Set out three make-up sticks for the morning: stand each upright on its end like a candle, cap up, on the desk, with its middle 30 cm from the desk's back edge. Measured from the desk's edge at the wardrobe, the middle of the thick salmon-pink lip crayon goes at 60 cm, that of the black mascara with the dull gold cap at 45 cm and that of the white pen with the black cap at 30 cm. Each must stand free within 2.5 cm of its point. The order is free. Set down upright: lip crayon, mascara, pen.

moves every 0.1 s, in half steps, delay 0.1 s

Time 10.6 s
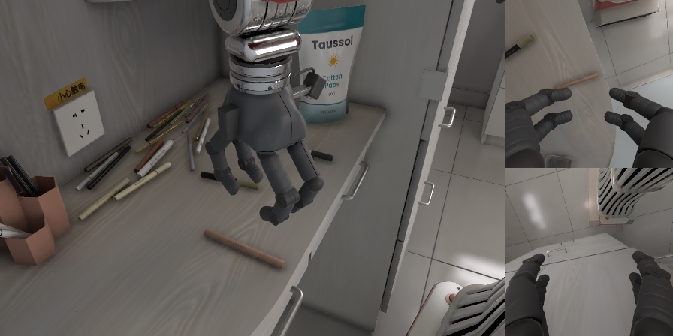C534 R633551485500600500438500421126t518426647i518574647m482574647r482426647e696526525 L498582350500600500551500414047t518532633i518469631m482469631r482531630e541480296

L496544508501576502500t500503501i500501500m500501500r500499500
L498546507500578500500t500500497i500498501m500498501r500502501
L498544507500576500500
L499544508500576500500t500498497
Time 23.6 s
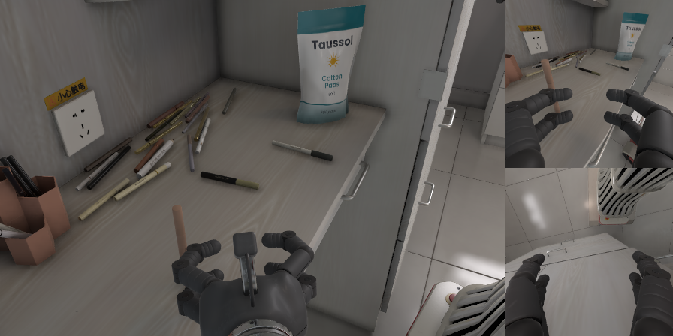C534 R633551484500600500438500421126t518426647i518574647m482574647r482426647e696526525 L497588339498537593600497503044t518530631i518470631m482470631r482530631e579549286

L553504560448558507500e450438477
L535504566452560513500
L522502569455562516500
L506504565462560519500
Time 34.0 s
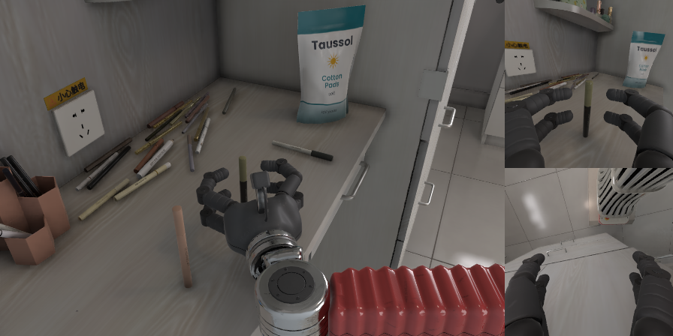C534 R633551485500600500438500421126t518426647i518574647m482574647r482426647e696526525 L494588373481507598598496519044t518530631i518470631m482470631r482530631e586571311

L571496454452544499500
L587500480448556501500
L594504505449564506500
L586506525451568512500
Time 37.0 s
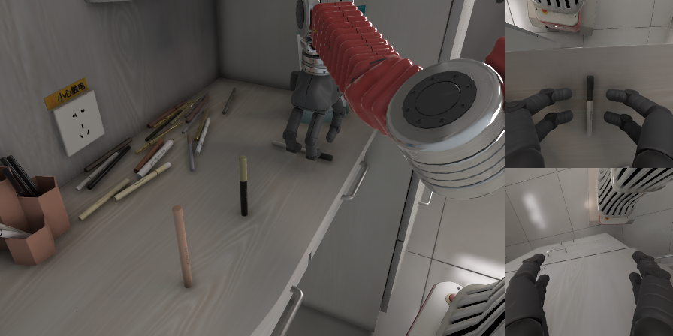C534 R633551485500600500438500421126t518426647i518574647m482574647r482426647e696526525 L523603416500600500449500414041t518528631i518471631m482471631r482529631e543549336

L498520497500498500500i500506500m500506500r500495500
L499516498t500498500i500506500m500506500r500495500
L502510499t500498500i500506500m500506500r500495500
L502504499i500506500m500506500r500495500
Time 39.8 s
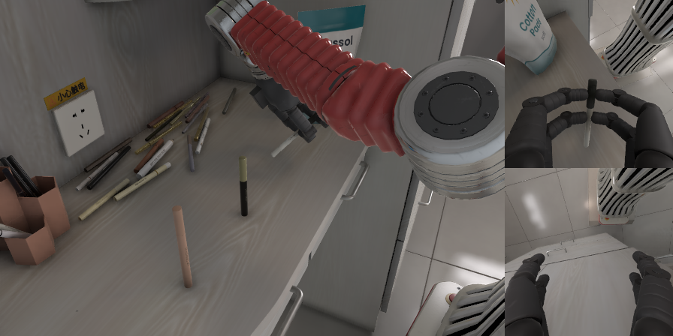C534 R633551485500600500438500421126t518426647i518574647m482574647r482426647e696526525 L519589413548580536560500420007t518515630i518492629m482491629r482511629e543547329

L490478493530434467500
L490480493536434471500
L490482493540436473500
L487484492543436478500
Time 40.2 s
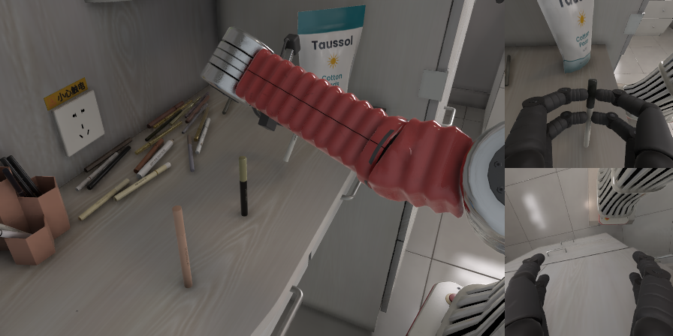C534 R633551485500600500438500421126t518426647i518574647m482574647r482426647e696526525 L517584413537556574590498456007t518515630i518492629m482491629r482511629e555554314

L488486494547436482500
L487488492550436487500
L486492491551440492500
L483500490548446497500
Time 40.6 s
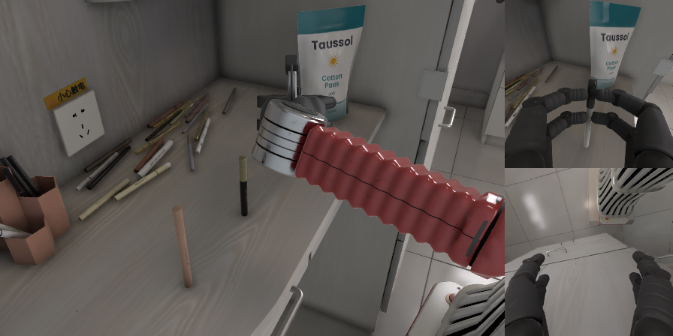C534 R633551485500600500438500421126t518426647i518574647m482574647r482426647e696526525 L512581412502524597600497499007t518515630i518492629m482491629r482511629e578566308

L484508492540454503500
L490514493528468504500
L495516496515482504500
L497510500
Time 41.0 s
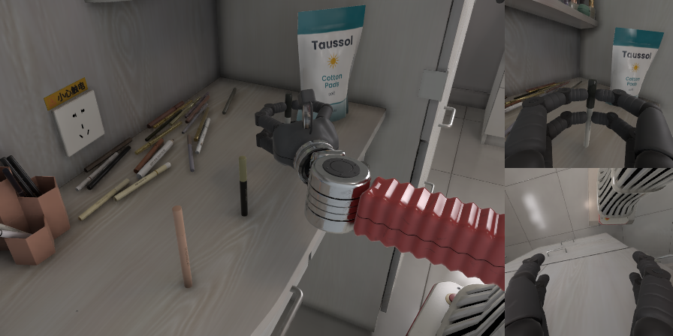C534 R633551485500600500438500421126t518426647i518574647m482574647r482426647e696526525 L509583410478503598597496522007t518515630i518492629m482491629r482511629e595575316

L501504502502498499500
hold
hold
hold
hold
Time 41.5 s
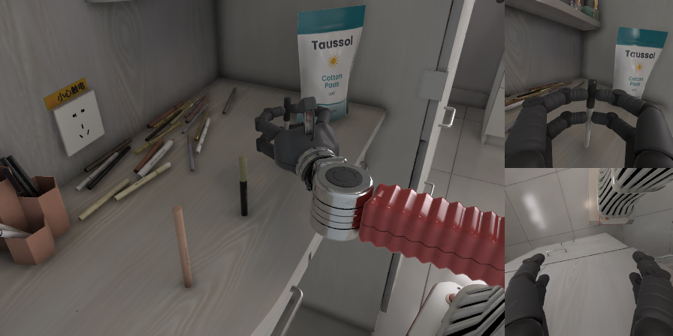C534 R633551485500600500438500421126t518426647i518574647m482574647r482426647e696526525 L509584411477502597597495523007t518515630i518492629m482491629r482511629e595575316

L500500500t500497499i500504499m500504499r500495498
L500502500t500498499i500503499m500503499r500496498
L502504499501500502500i500502499m500502499r500497498
L502504499t500499499i500502499m500502499r500497499
L500506500i500501499r500498499
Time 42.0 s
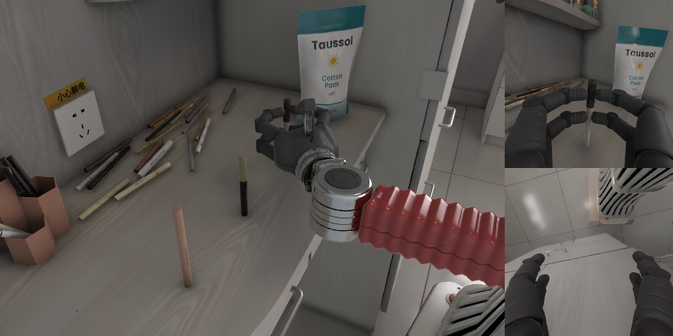C534 R633551485500600500438500421126t518426647i518574647m482574647r482426647e696526525 L509585410477502597597496523008t518515630i518491630m482490630r482511630e596576317

L500504500m500501499
L500504500r500498499
L502502499t500499500i500501500m500501500
L502504499r500499499
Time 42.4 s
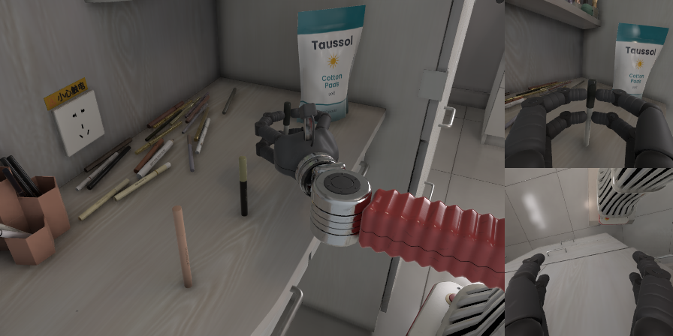C534 R633551485500600500438500421126t518426647i518574647m482574647r482426647e696526525 L509586411477502597597496523009t518515630i518490630m482490630r482511630e596576318

L500498500
L500496500
hold
hold
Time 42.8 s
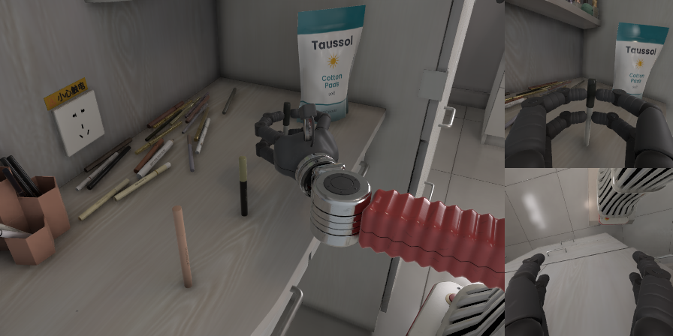C534 R633551485500600500438500421126t518426647i518574647m482574647r482426647e696526525 L509586411477502597597496523009t518515630i518490631m482490631r482512630e596576318

hold
hold
hold
Lt500500499r500499500
Lt500500499i500501500m500501500r500499500
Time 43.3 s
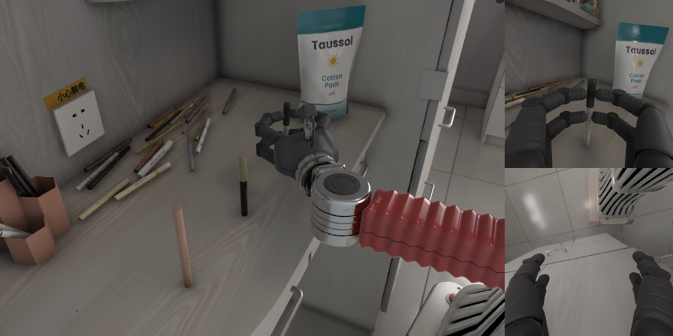C534 R633551485500600500438500421126t518426647i518574647m482574647r482426647e696526525 L509586411477502597597496523009t518515630i518490631m482490631r482512630e596576318

Lt500501500i500499500m500499500r500501500
hold
Lt500501501i500498500m500498500r500502500
Lt500502500i500498500m500498500
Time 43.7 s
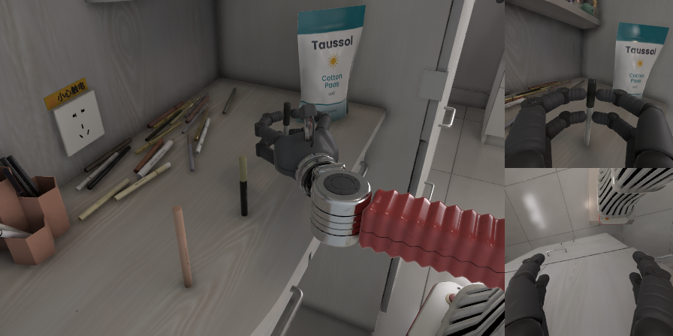C534 R633551485500600500438500421126t518426647i518574647m482574647r482426647e696526525 L509586411477502597597496523011t518516630i518489631m482489631r482513630e596576318

Lt500505500i500495500m500495500r500505500
Lt500508500i500490500m500490500r500508500
Lt500509501i500487500m500488500r500511500
Lt500510501i500486500m500487500r500512501
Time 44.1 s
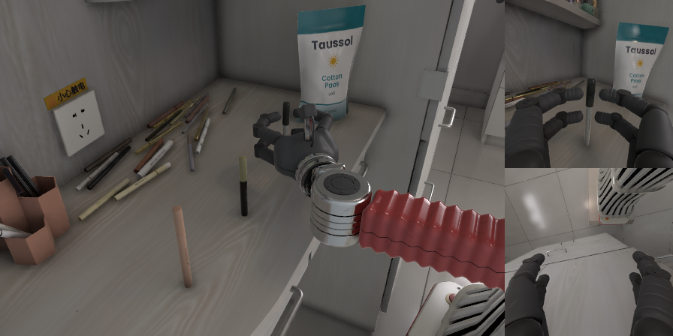C534 R633551485500600500438500421126t518426647i518574647m482574647r482426647e696526525 L509586411477502597597496523027t518524630i518481631m482480631r482520630e596576318

Lt500508502i500489500m500490500r500510501
Lt500504501m500493500
L501498494
L503496488r500502500
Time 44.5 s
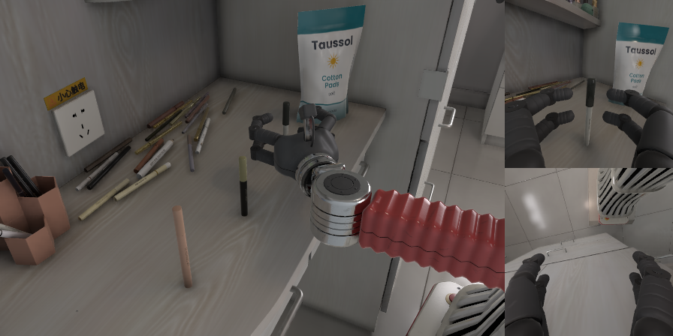C534 R633551485500600500438500421126t518426647i518574647m482574647r482426647e696526525 L509586410477502597597496523044t518531632i518470631m482471631r482529631e596576318

L510492473t500499499
L516486455
L524478442
L534466435
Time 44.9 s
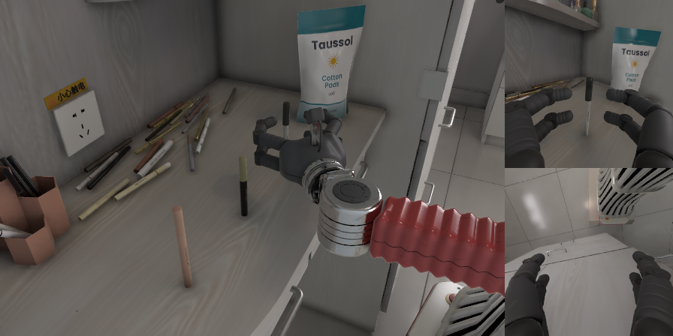C534 R633551485500600500438500421126t518426647i518574647m482574647r482426647e696526525 L512584402477502597597496523044t518530631i518470631m482470631r482530631e600574312

L540456433
L541450434
L540450440
L537452450
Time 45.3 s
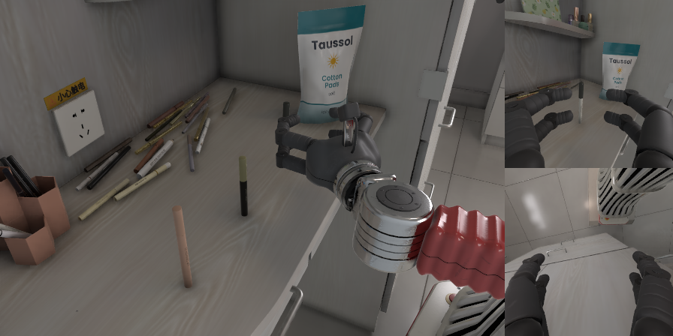C534 R633551485500600500438500421126t518426647i518574647m482574647r482426647e696526525 L520574389477502597597496523044t518530631i518470631m482470631r482530631e610569301

L530462463
L519472476
L511484484
L505492494
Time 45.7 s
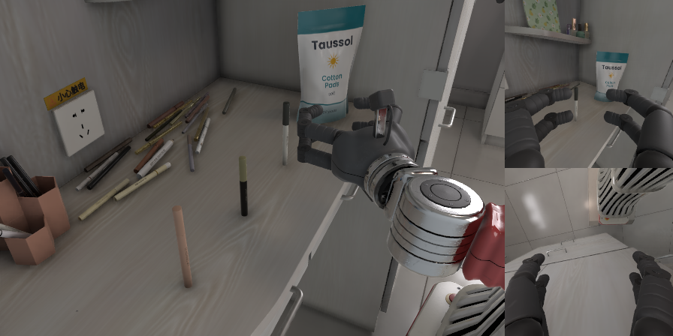C534 R633551485500600500438500421126t518426647i518574647m482574647r482426647e696526525 L525569383477502597597496523044t518530631i518470631m482470631r482530631e615566296

hold
hold
hold
hold
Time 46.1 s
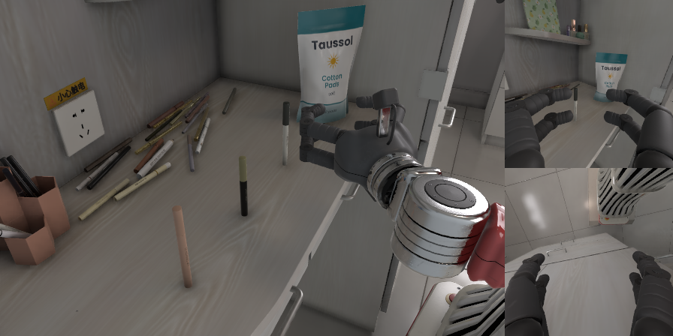C534 R633551485500600500438500421126t518426647i518574647m482574647r482426647e696526525 L525568383477502597597496523044t518530631i518470631m482470631r482530631e615566296

hold
hold
hold
hold
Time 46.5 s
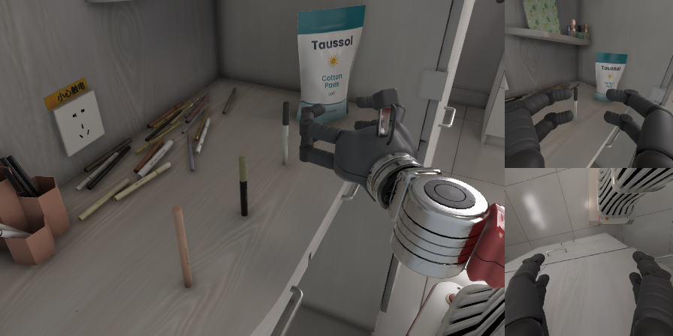C534 R633551485500600500438500421126t518426647i518574647m482574647r482426647e696526525 L525568383477502597597496523044t518530631i518470631m482470631r482530631e615566296

done
